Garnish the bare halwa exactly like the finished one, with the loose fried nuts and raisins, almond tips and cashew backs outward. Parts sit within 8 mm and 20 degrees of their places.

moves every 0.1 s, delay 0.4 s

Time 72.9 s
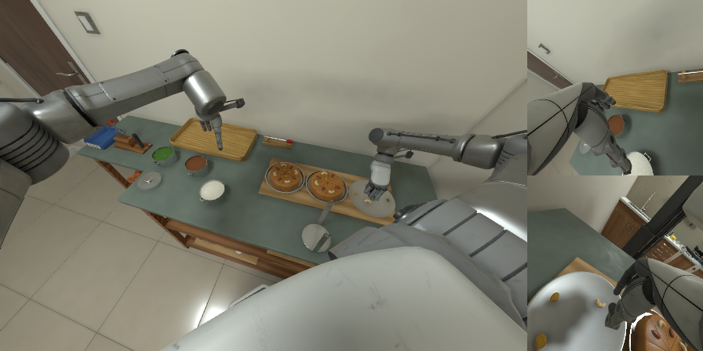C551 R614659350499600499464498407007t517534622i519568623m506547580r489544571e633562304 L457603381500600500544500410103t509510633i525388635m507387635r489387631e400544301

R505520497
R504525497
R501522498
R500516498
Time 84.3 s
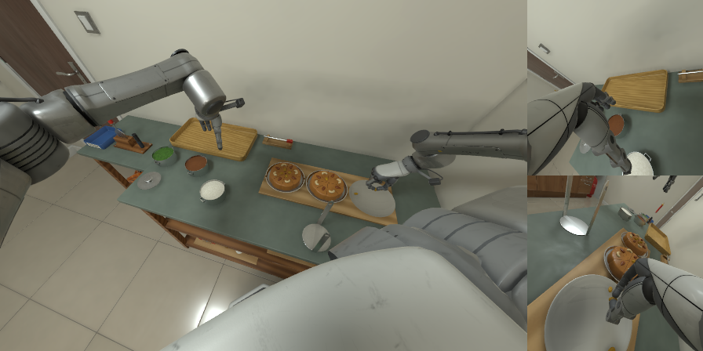C551 R613655356506600499403506522000t518540622i519561623m507548568r489546561e639542292 L457603381500600500544500410103t509510633i525388635m507387635r489387631e400544301

R450499510501494501500t500506498
R454503509500495501500t500506498
R459508508500495500500t500506498
R471512505501495500500t500506498
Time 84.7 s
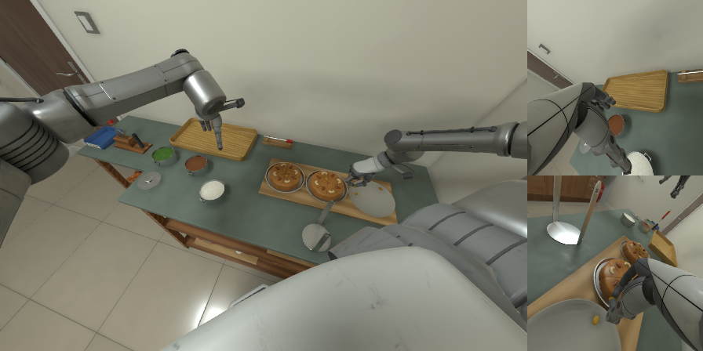C551 R593655361506600499401506514000t518540623i519561623m507549567r489546561e636545299 L457603381500600500544500410103t509510633i525388635m507387635r489387631e400544301

R482513502501496500500t500506498
R492511500t500506498
R496507499t500505498i501496498
R499504498t500502499i500499499
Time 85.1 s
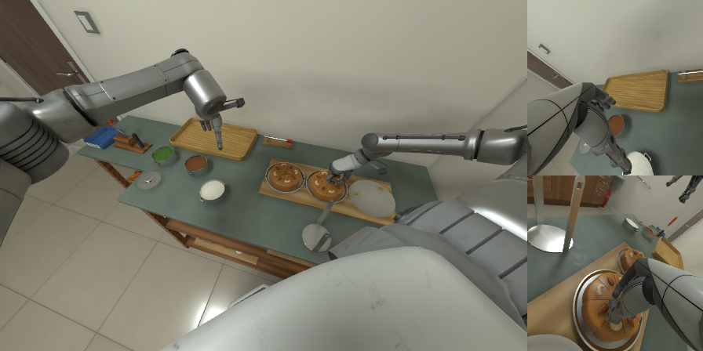C551 R577658365506600499400506506000t518540623i519561623m507549567r489546561e634556304 L457603381500600500544500410103t509510633i525388635m507387635r489387631e400544301

Rt500499500i500501500
hold
Rt500499500i500501500
Rt500499500i500501500
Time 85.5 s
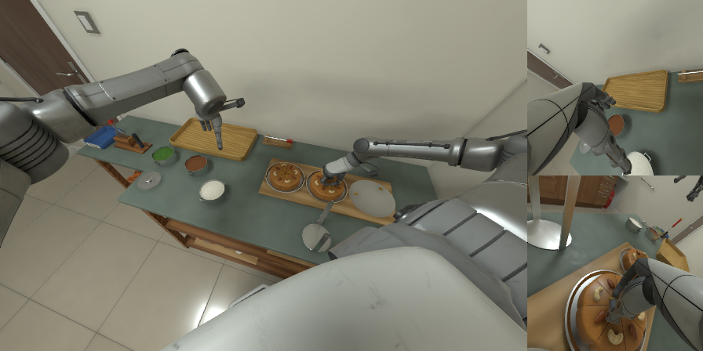C551 R574662365506600499400506504000t518540623i519561623m507549567r489546561e633561304 L457603381500600500544500410103t509510633i525388635m507387635r489387631e400544301

Rt499496500i499504500
Ri499504500
Ri500502500m500499502r500499502
Rm500499506r500498505
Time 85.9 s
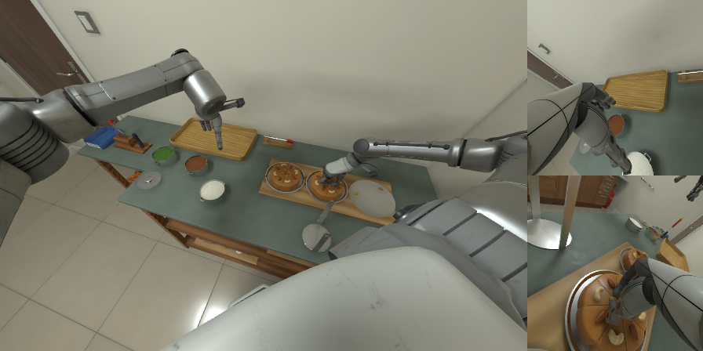C551 R574662365506600500400506504000t518539623i519562623m507549567r489546561e633561304 L457603381500600500544500410103t509510633i525388635m507387635r489387631e400544301

R500497499m500499506r500497507
R500491499m500500507r500499506
R500487499m500500506r500500505
R499489498m500500506
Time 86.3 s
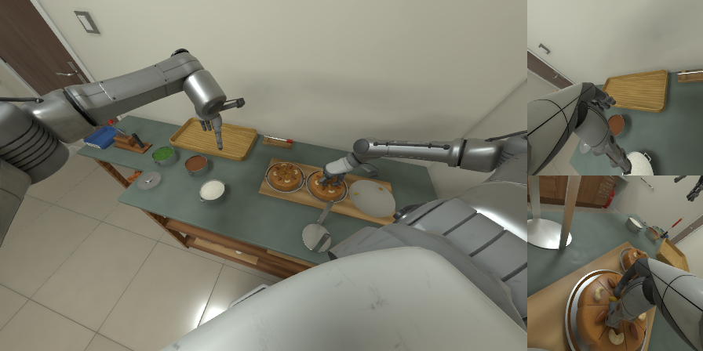C551 R574662365506600500400506504005t517535623i519566623m507548570r489545563e633561304 L457603381500600500544500410103t509510633i525388635m507387635r489387631e400544301

Rr500500502
hold
hold
R511493499500497500500t500498500i500502501
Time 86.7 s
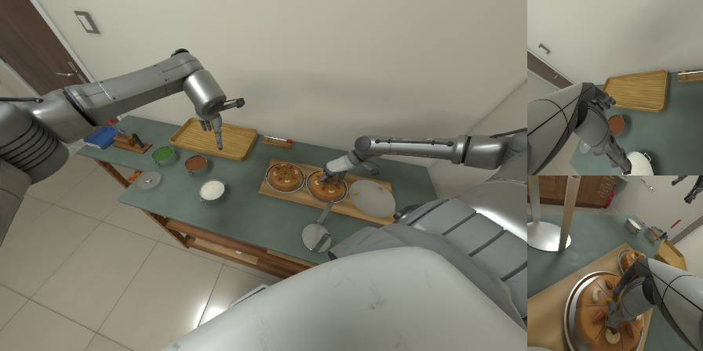C551 R574659365506600500400506505005t517535623i519566623m507547578r489544570e633558304 L457603381500600500544500410103t509510633i525388635m507387635r489387631e400544301

R523487500500494500500
R536488500500491499500i499502500
R545493500500490498500e502493497
R551497500500490498500
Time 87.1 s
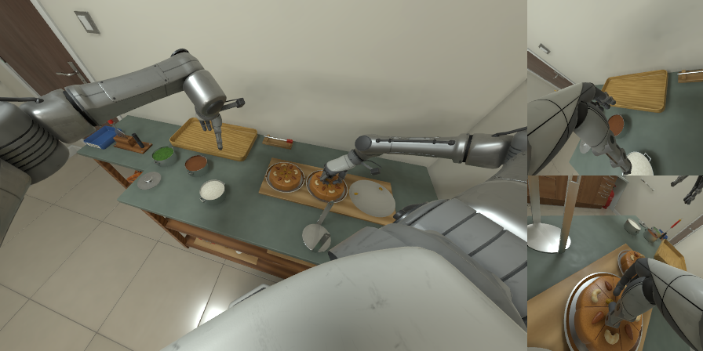C551 R576658365506600500400506503005t517535623i519566624m507547580r489544571e634557304 L457603381500600500544500410103t509510633i525388635m507387635r489387631e400544301

R553498500500490498500
R555500499500489498500
R555499500500489498500
R555499500500490498500
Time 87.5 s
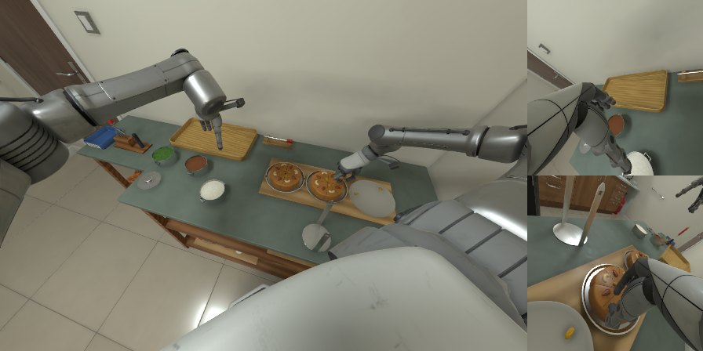C551 R593654366507600501401507490008t517534623i518568624m507547580r489544571e635553302 L457603381500600500544500410103t509510633i525388635m507387635r489387631e400544301

R553500500500490497500e496513506
R548502499500489497500
R541504500500489498500
R530507499500491498500
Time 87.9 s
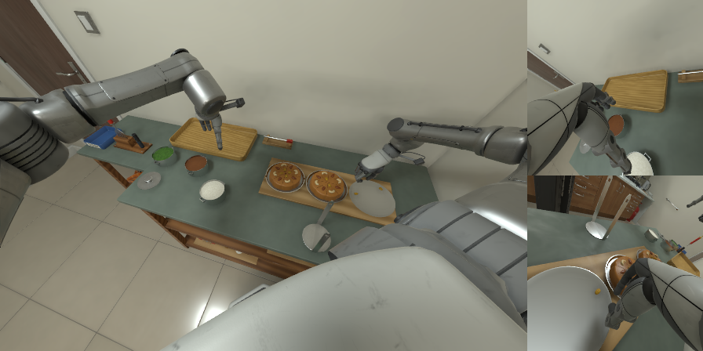C551 R616654366508600503404509475008t517534623i518568624m507547580r489544571e635556301 L457602381500600500544500410103t509510633i525388635m507387635r489387631e400544301

R518509499500493497500
R508506498500496498500
hold
hold
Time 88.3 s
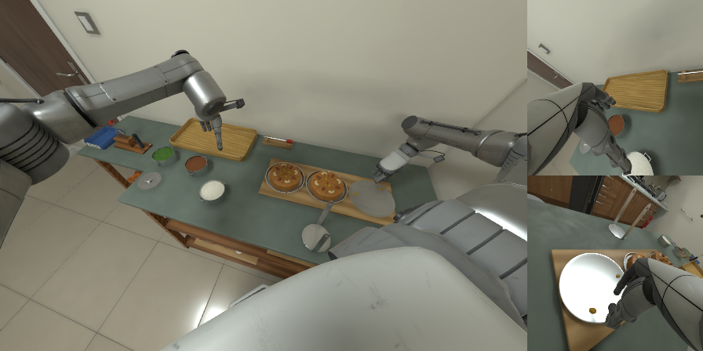C551 R634657366509599505408510461008t517534623i518568624m507547580r489544571e633563303 L456603381500600500544500410103t509510633i525388635m507387635r489387631e400544301

R499499499
hold
R500501498
R501509496501499499500
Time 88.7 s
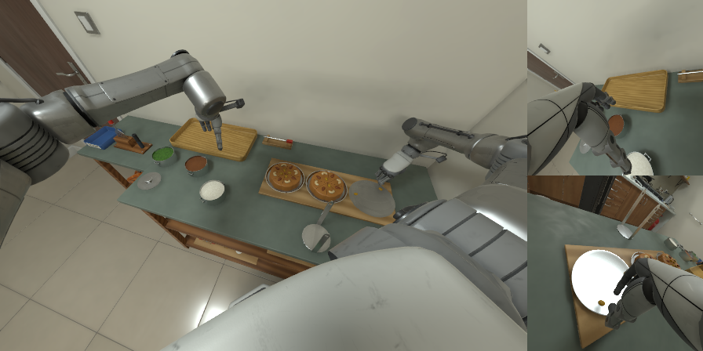C551 R636659366510599505410511458008t517534623i518568624m507547580r489544571e632565304 L456603381500600500544500410103t509510633i525388635m507387635r489387631e400544301

R502519494
R501524495
R500522497500499500500
R499516498
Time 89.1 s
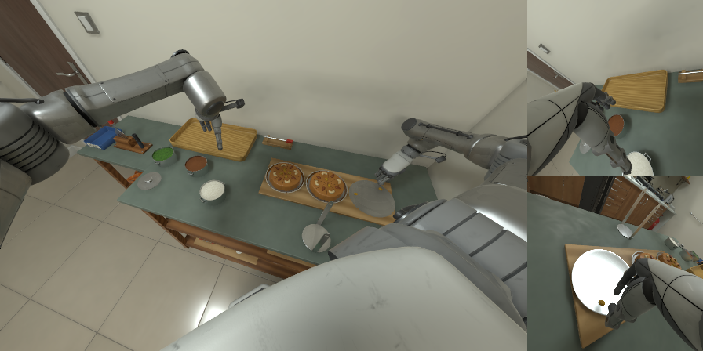C551 R636660366511599505410512458008t517534623i518568624m507547580r489544571e632566304 L457603381500600500544500410103t509510633i525388635m507387635r489387631e400544301

R499510498
R500504498
hold
R500502498
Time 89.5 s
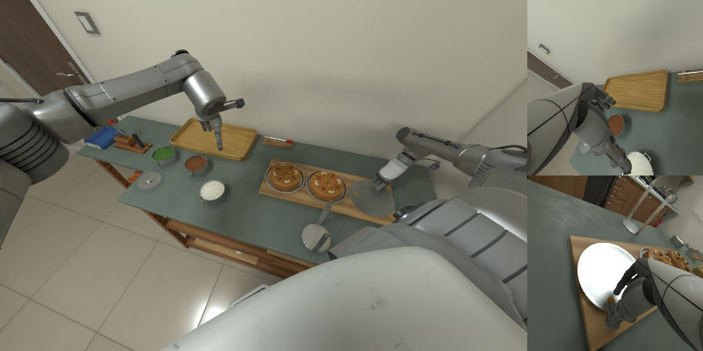C551 R637670365511599505411512456008t517534623i518568624m507547580r489544571e630574305 L457603381500600500544500410103t509510633i525388635m507387635r489387631e400544301

Rt500502500i500500501
Rt501505500i500497501
hold
Rt500504500i500497501
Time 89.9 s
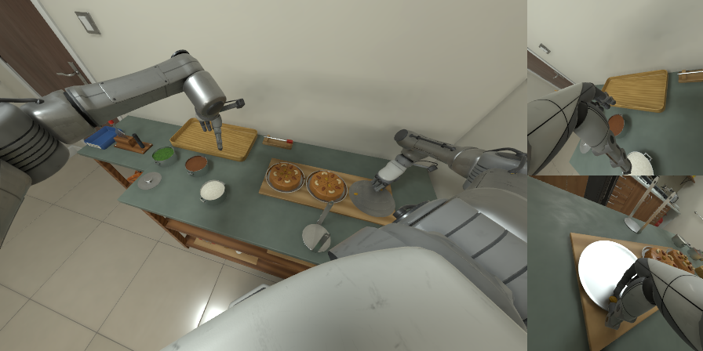C551 R637671365511599505411512456007t517534622i518567623m507547580r489544571e630575305 L457603381500600500544500410103t509510633i525388635m507387635r489387631e401544301

Rt500504500i500497501
Rt500504500i500497501
Rt500501499i500499500
Rt500504498i500498499m500500497r500500498
Rr500500497
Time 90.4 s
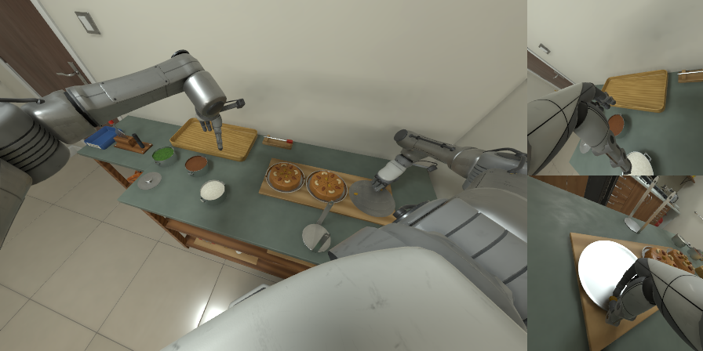C551 R637671365511599505411512456000t518539622i519562623m507547580r489544571e630575305 L457603381500600500544500410103t509510633i525388635m507387635r489387631e401544301

R500497498t500505499i500497499m500500496r500500497
R500492498t500504499m500500497r500500497
R500484498t500504499m500500497r500500497
R500479498t500504499i501497499m500500497r500500497
R499484498t500504499i501496499m500500497r500501497
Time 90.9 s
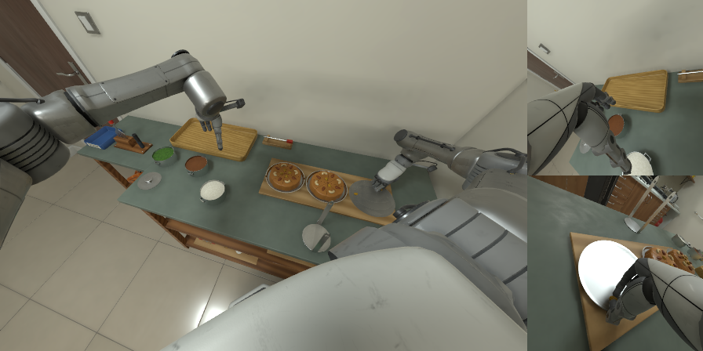C551 R637671365511599505411512456000t518540622i519562622m507547577r489544569e630575305 L457603381500600500544500410103t509510633i525388635m507387635r489387631e400544301

R499493498t500502499i500498499m500500497
Rt500501500i500499500
Rm499500500
Ri500498500m500500502r500500501
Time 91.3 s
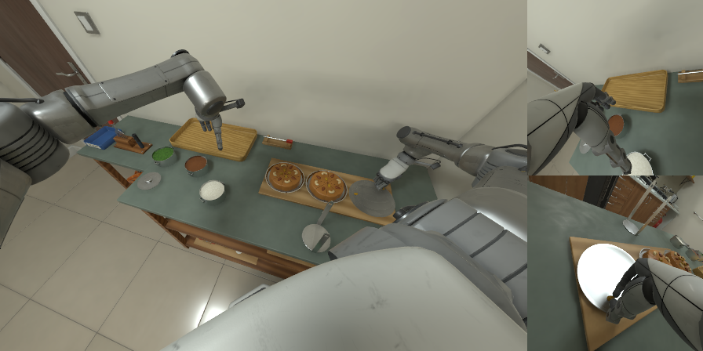C551 R637665365511599506411513456000t518541622i519562623m507548573r489544565e632569303 L457603381500600500544500410103t509510633i525388635m507387635r489387631e400544301

Rt500502499m500500502
hold
Ri501497499r500500501
hold
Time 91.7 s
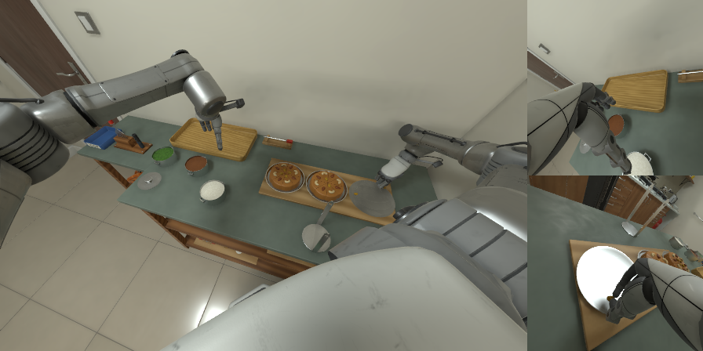C551 R637665365511599505411512456000t518541622i519562623m507548571r489545563e632569303 L457603381500600500544500410103t509510633i525388635m507387635r489387631e400544301

R499497498t500502500
R495488498500495500500
R489477499500490500500e501484505
R477475500500485501500
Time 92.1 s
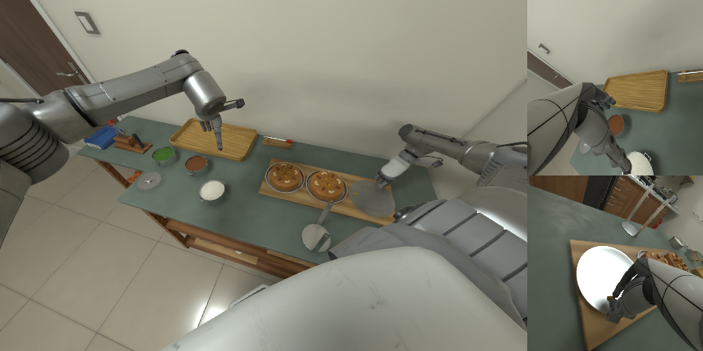C551 R637665365511599505411512456000t518541622i519561624m507547573r489545565e632569303 L457603381500600500544500410103t509510633i525388635m507387635r489387631e400544301

R466480501499482501500
R460489501499481501500
R458495502499481501500t500504499i500497499
R457498502499481501500t500505498i500496498
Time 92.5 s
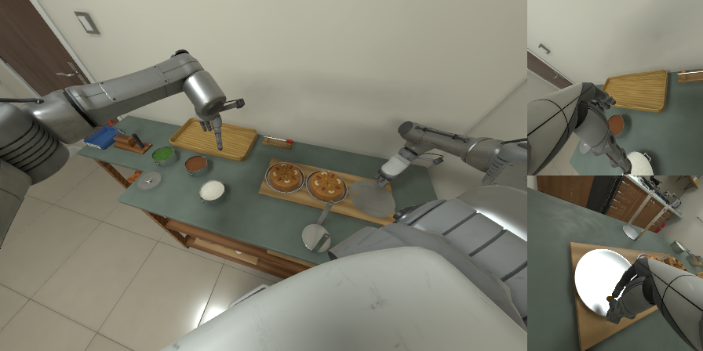C551 R634660365511599506414512450000t518541623i520561623m507548573r489545565e632565303 L456603381500600500544500410103t509510633i525388635m507387635r489387631e400544301

R456499502498481501500i500495498m500500499r500500499
R456499501498481502500t501505498m500500498r500501498
R456499502499481502500t500506498i501494497m500500497r500501497
R457499502499481501500t500506498m500500497
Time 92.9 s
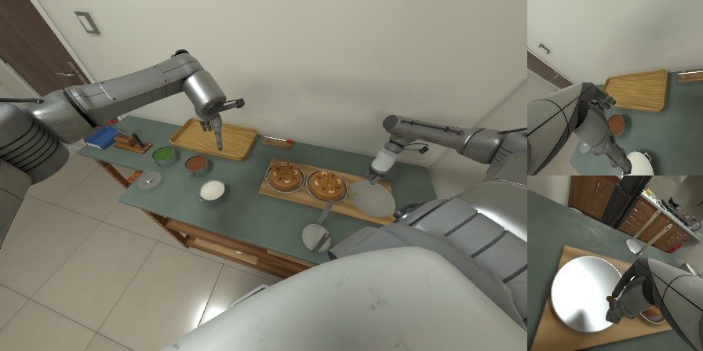C551 R617655367507599508433511427000t518541623i519561624m507548573r489545565e631563307 L457603381500600500544500410103t509510633i525388635m507387635r489387631e400544301

R457500501499481500500m500501497r500501498
R457503502499480501500
R459507502499481501500
R469511501499484500500
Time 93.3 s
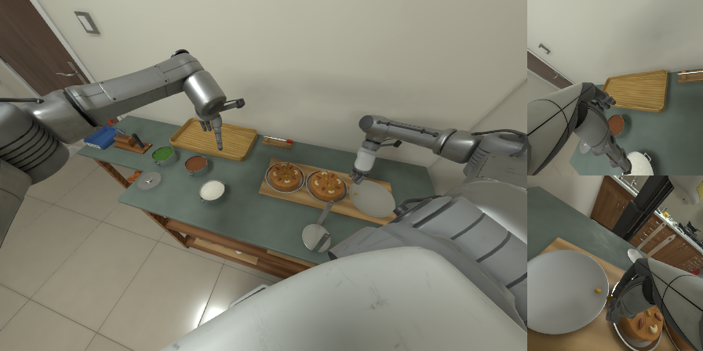C551 R599655368503600507455508411000t518541623i519561624m507548570r489546562e626570313 L457603381500600500544500410103t509510633i525388635m507387635r489387631e400544301

R480514500499487500500
R491512499500492500500
R497508498t500504499i501496498
R500503498t500502499i500498499
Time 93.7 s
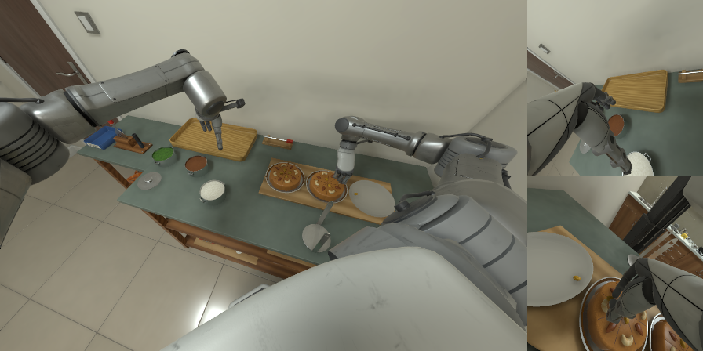C551 R582658370501600506481506402000t518541623i519561624m507549568r489547561e618578320 L457603381500600500544500410103t509510633i525388635m507387635r489387631e401544301

R500501498500500500500t500499500i500501500
hold
Rt499495500i499505501m500498503r500498504
Rt499494500i499505501m500499506r500498507
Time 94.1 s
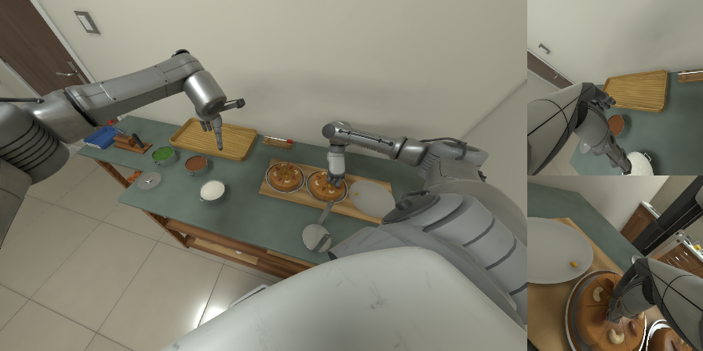C551 R579662370501600506491506401000t518541623i519560623m507549568r489547561e616582322 L457603381500600500544500410103t509510633i525388635m507387635r489387631e401544301

Rm500500506r500498507
Rm500500507r500499505
R499498499m499500506r500499503
R499493499m500499504r500500502
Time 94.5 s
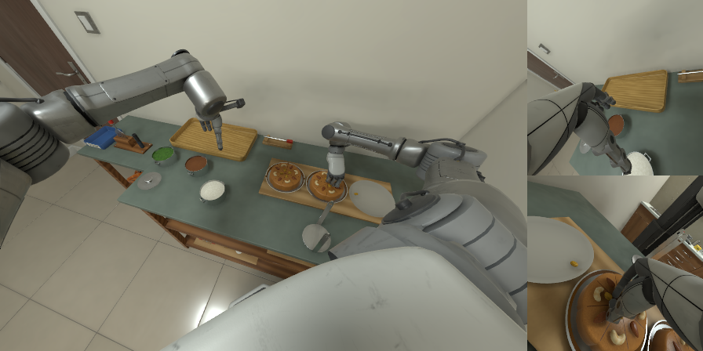C551 R579663370501600505491505401000t518539622i519563624m507547570r489545563e616582322 L457603381500600500544500410103t509510633i525388635m507387635r489387631e401544301

R500487499m500500502
R500488498m500500502r500500501
R500494498
hold
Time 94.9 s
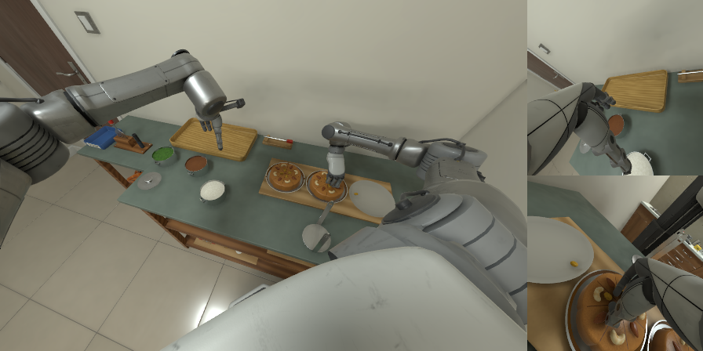C551 R578662370501600505491505401005t517536622i518566624m507547578r489543570e616581322 L457603381500600500544500410103t509510633i525388635m507387635r489387631e400544301

hold
R509492495499501500500t500499500i500501500
R518487491t500498500
R526488488499502500500i500501499e514482492
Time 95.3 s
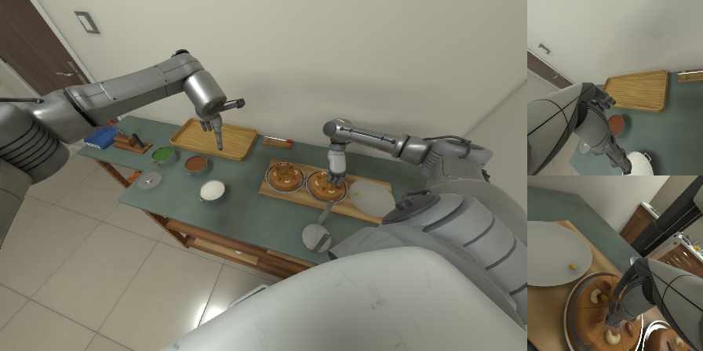C551 R579659370501600506491506401004t517535622i518566624m507547580r489544571e617580322 L457603381500600500544500410103t509510633i525388635m507387635r489387631e401544301

R528493486498503500500
R529497486497503500500
R528499487497503500500
R528501487498502500500
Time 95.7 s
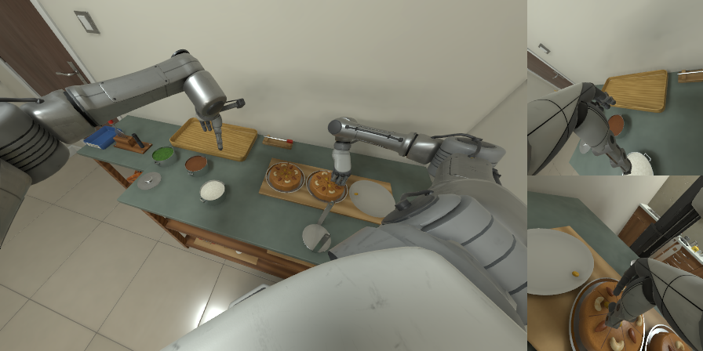C551 R585656367501600504490504401006t517534622i518567624m507547580r489543571e621574319 L457603381500600500544500410103t509510633i525388635m507387635r489387631e401544301

R527503487498502500500
R522506489498503500500
R515508492
R507506495499501500500
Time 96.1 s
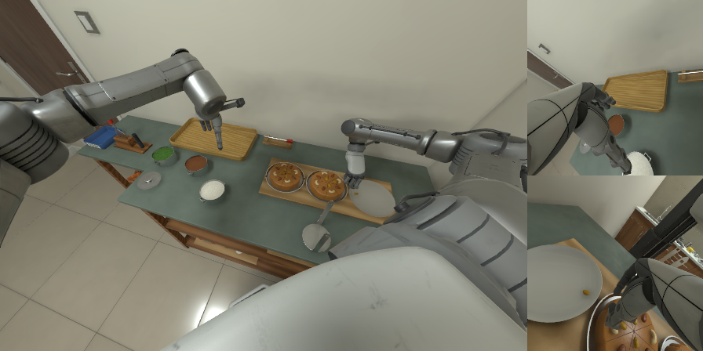C551 R597655362500600501486501401007t517534622i518567623m507547580r489543571e626569314 L457603381500600500544500410103t509510633i525388635m507387635r489387631e400544301

hold
R499499499500500500500
R500498499
hold
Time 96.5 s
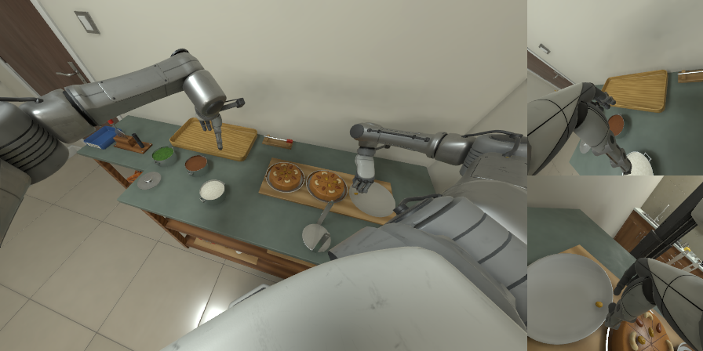C551 R604658359500600498483498402007t517534622i518567623m507547580r489543571e627569312 L457603381500600500544500410103t509510633i525388635m507387635r489387631e400544301

hold
hold
R502509498
R504520497500499500500
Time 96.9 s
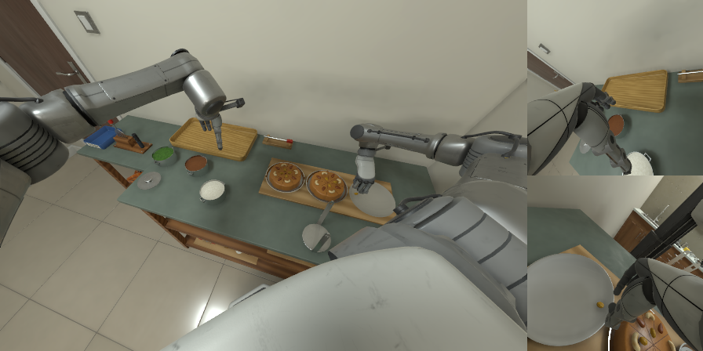C551 R604658359500600498483498402007t517534622i518567623m507547580r489543571e627569312 L457603381500600500544500410103t509510633i525388635m507387635r489387631e400544301

R503525497
R501522499
R500516499
R500510499
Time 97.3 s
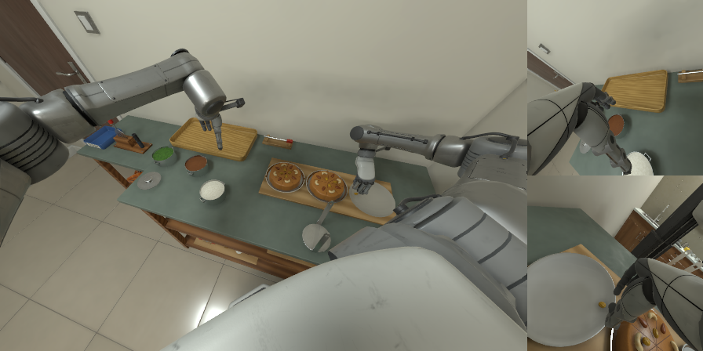C551 R605663358500600498483498401007t517534622i518567623m507547580r489543571e626572312 L457603381500600500544500410103t509510633i525388635m507387635r489387631e400544301

R499504498
hold
R500500499
Rt500501500i500499501
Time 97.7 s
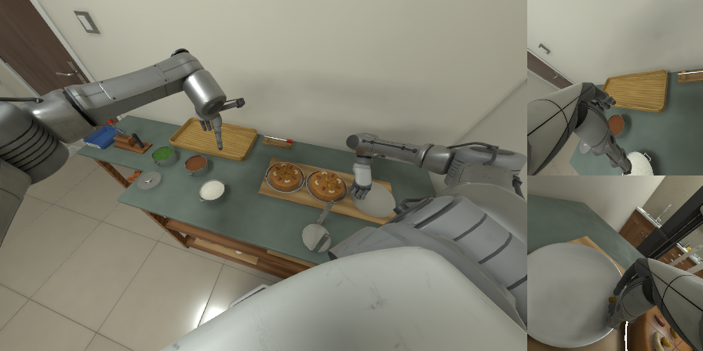C551 R605670358500600498484498401007t517534622i518567623m507547580r489543571e624578312 L457603381500600500544500410103t509510633i525388635m507387635r489387631e400544301

R500500499t501504501i500496501
hold
Rt501505500i501495500
Rt501506500i501495500
Ri500495500
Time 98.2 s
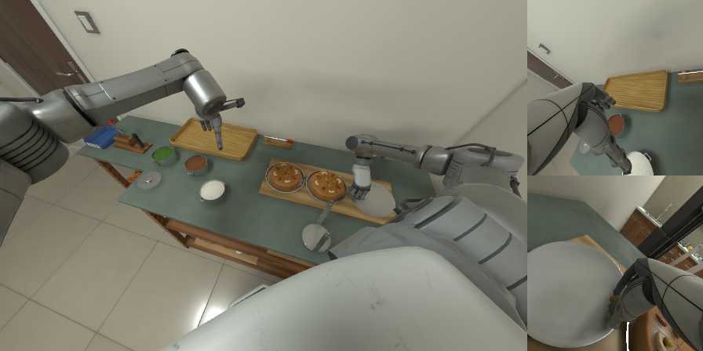C551 R605671358500600498484498401006t517534622i518567623m507547580r489543571e624578313 L457603381500600500544500410103t509510633i525388635m507387635r489387631e401544301

Rt500502499i500498499m500500499
Rt500504498i500496498m500500497r500500497
Rm500500496
R500497499t501506498i501495498r500500497
